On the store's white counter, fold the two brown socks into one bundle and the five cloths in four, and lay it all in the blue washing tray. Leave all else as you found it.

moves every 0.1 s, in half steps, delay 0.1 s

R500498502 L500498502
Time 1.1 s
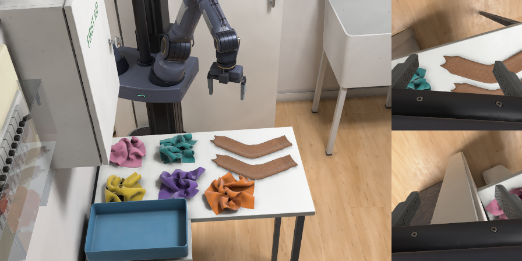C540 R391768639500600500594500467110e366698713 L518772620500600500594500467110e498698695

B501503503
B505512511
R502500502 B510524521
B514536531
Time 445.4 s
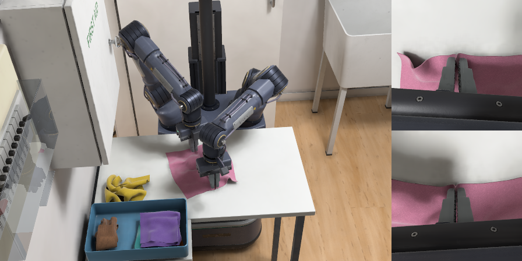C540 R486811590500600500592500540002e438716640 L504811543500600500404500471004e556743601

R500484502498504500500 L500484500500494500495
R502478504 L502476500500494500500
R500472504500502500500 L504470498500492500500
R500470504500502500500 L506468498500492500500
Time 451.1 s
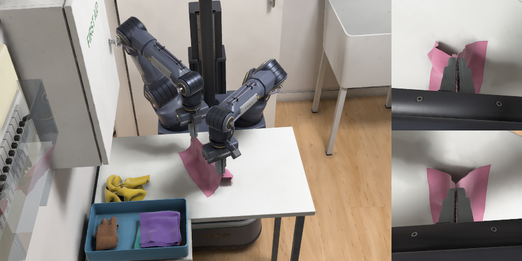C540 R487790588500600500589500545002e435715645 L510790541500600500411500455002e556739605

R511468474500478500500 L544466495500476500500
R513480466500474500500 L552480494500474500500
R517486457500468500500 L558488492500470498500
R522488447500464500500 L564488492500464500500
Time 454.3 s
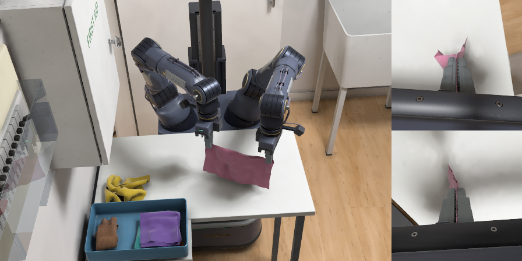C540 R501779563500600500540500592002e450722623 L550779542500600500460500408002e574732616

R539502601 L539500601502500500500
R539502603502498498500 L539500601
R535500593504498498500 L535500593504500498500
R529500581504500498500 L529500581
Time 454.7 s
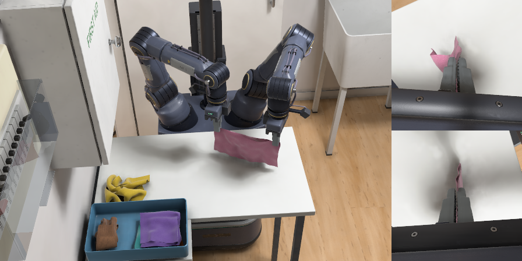C540 R509779584500600500540500592002e448717632 L558779563500600500460500408002e583722637

R522502563 L524500561504500498500
R513504540504500498500 L515502541
R503508516506500498500 L505510516506500498500
R496516496506500498500 L496516498508500496500
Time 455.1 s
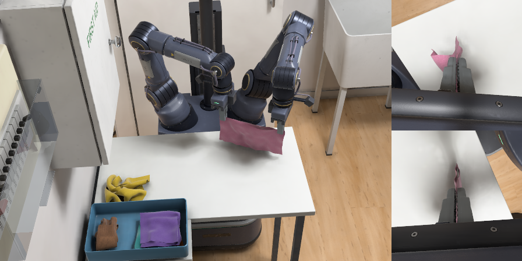C540 R514780597501600503540497592002e447716636 L563780576501600502460502408002e584719650

R491524484508500496500 L491524484508500496500
R489530482510500494500 L489528480508500496500
R489530480510500494500 L489530480510498494500
R489528478510500494500 L489528478512498494500
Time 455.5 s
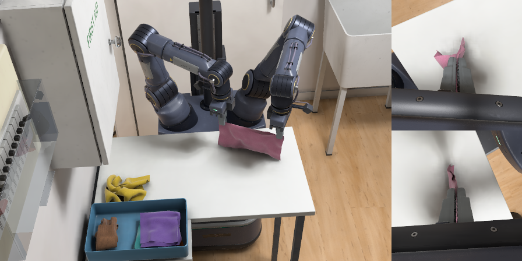C540 R513785595504600509540491591002e447717634 L562785573504600508460509409002e584721643

R487526474512500494500 L489526476512500494500
R485528471512500494500 L487526474512500494500
R485528471514500494500 L485528471512500494500
R487528472514500492500 L485528471512500494500
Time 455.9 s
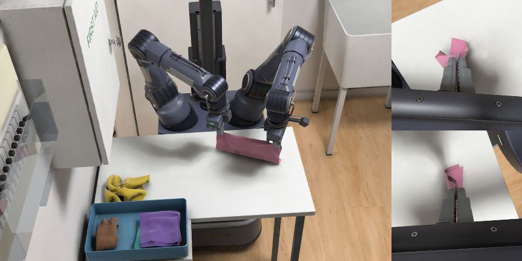C540 R511791589507598518539481590002e447719628 L560791568508598518461519410002e582725631

R487526472514500492500 L487528472514500492500
R487526474514500494500 L487526472514500492500
R487526474514500494500 L487526474514500492500
R485526473514500492500 L487526474514500494500
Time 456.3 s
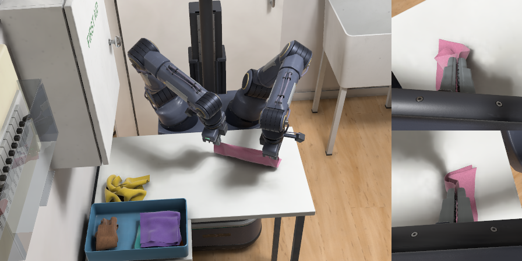C540 R508797582512595528538469587002e447724620 L557797561512595528463530412002e578732618

R485526473514500492500 L487526474514500494500
R489524476512500494500 L487522476514500494500
R489520478510500496500 L489520478512500494500
R489518478510500496500 L489518480510500494500
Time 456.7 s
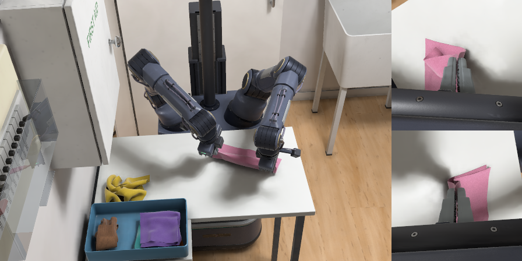C540 R505803576516591538536459584002e447729612 L554803555516591538464541416002e572740606

R491518480510500494500 L491518480508500494500
R491516482510500494500 L491518482508500496500
R491514484508500496500 L493516484510500496500e455532472
R492512488506500498500 L492510488e443518480
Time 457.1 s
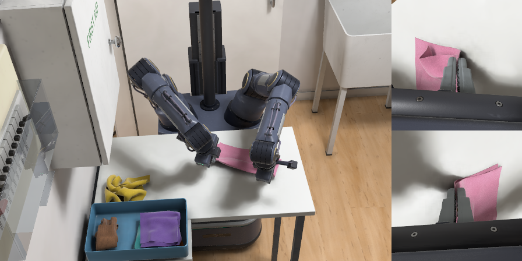C540 R503807571520587545535451580002e447734606 L552807550519588544466548419002e566748599

R494506494 L494504492e458508491
R498500500
hold
hold
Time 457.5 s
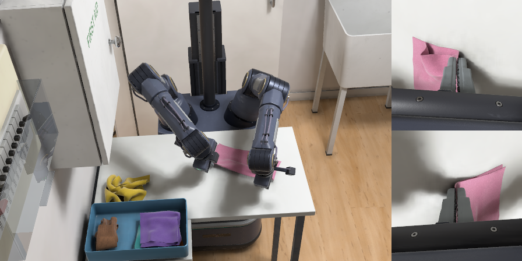C540 R502809569520586547534449579002e447737604 L551808548520586547466551421002e558750597

L500498502
R500498502500500500510 L500498502500500500510
R500498500498500500505 L500498502500500500505
R500498500498500502509 L500498502498500500509
R498498500496500502500 L498498500496500502500
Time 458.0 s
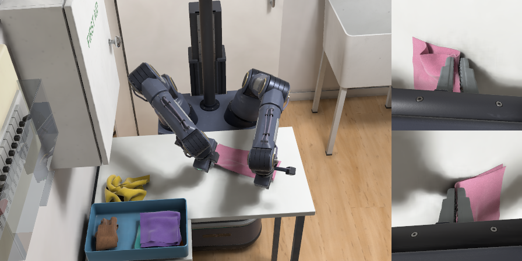C540 R502809569520586546534450579002e447737604 L551808548520586547466551421012e558750597

R498496500494500502511 L498496500494500502504
R498496500494500502500 L498496500494500502500
R498496498492500504500 L498496498492500504500
R496494496490500506500 L496494494490500506500
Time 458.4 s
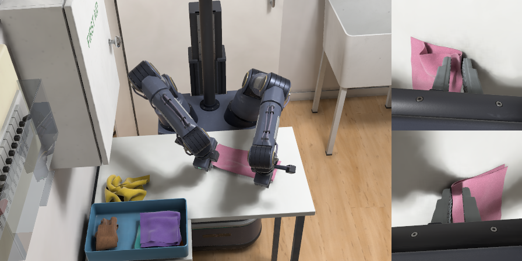C540 R502808569519588543535453581015e447736605 L551808547519588543465547419016e559748598

R496488494488500506500 L496488494488500506500
R494484490486500506500 L496484490484500505500
R492480488484500505506 L496480488482500507506
R492482490484500507500 L496482490484500507500
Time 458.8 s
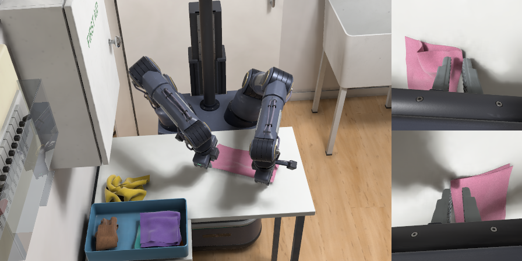C540 R501806567515593534537463585015e447733608 L550806545515593534463537414016e561745601

R494484492486500506500 L496484490488500506500
R496492496
R498496498498500502500
L498498502498500500500
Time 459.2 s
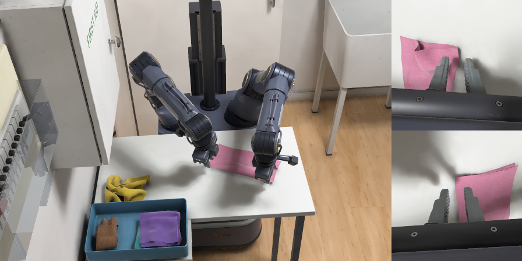C540 R500803565512596527538471588021e448730611 L550803543512596527462529412022e563742603

hold
hold
hold
L507496520490500504511
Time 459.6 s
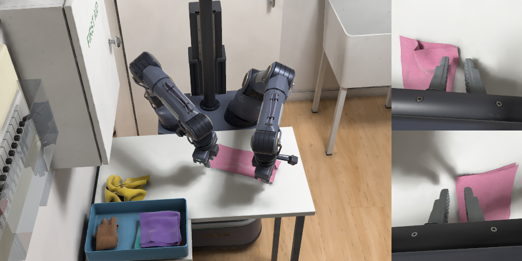C540 R500803565511596527538471588021e448730611 L549803543512596526462529412022e563741604

L515494539480500509525
R500498504 L518490553472498513500
L518490555470498513526
L514490547476498511500
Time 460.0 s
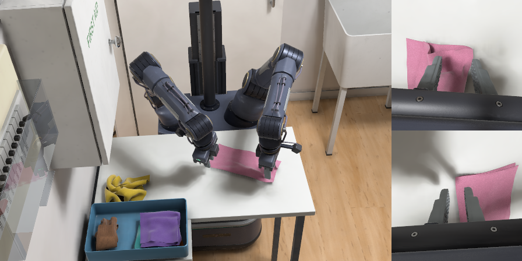C540 R500803565511596527538471588021e448730611 L553802551505599511462512408050e571731616

L509496534482500507500
L505510518490500504500
L502520506
L500530500
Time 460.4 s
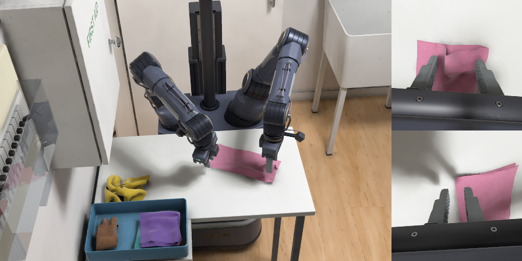C540 R500803565511596527538471588021e448730611 L554803557500600499462499408054e577724630

L498532500
L498526500
L498518500
L498512500
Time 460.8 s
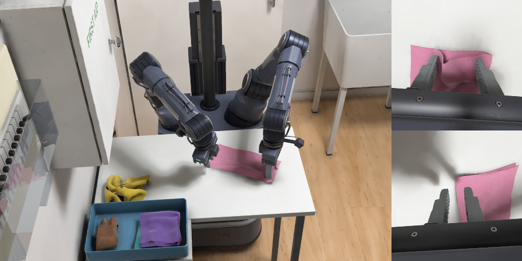C540 R500803565511596527538471588021e448730611 L554809557500600500462500408054e577725628

L498510500500500500497
L500506500
L500504500
L500504502
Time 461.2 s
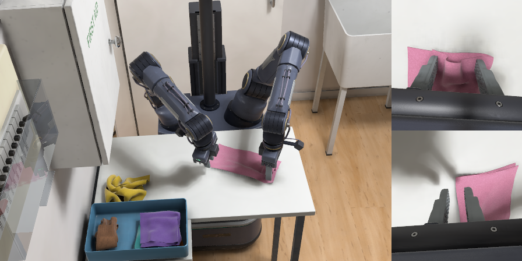C540 R500803565511596527538471588021e448730611 L554811556500600500462500408054e577726627

L502504506500500500512
L502504508
L504504510500500500520
L504504512
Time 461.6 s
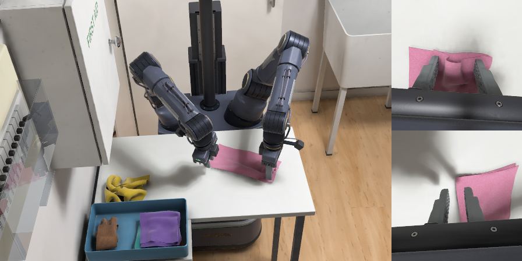C540 R500803565511596527538471588021e448730611 L554811557500600499462500408051e578725627

L504504512500500500521
L502504510
L502504508
L502504506
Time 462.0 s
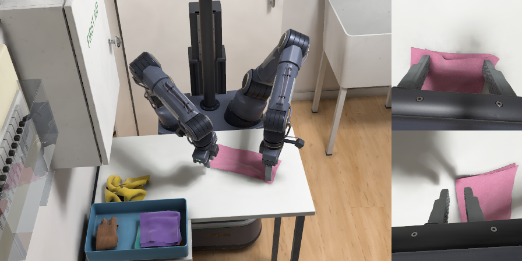C540 R500803565511596527538471588021e448730611 L555811558500600499462500408077e578725628

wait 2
L502504506
L502504508500500500507
L502504508
L502504506
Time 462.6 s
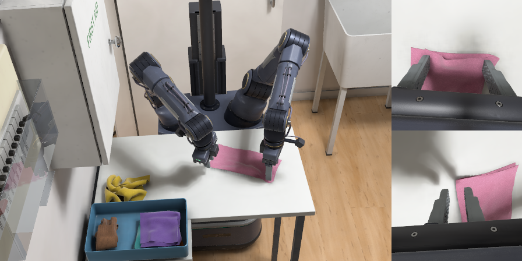C540 R500803565511596527538471588021e448730611 L555811559500600499462500408077e578724629

L502496504
L502488504
L500478502
L498474502
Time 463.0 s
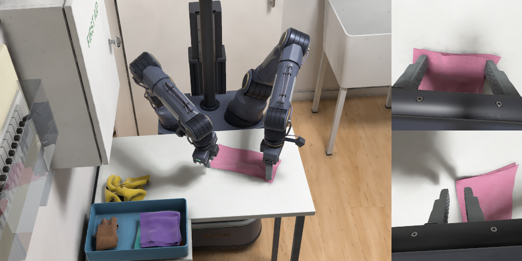C540 R500803565511596527538471588021e448730611 L556810560500600500462500408084e579724630

L498482502
hold
hold
hold
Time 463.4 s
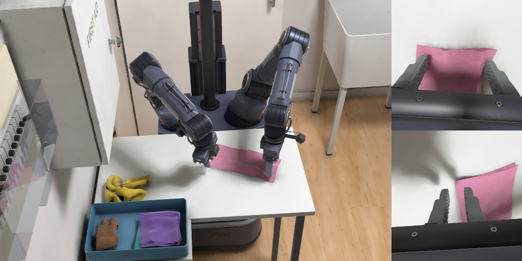C540 R500803565511596527538471588021e448730611 L556807560500600499462500408084e578723631

R504498498496490498500 L496496508500490500500
R508496494494482498505 L494492512500482500492
R510494490492476498500 L492488514500476500500
R512492488490474496500 L491488516500472500487
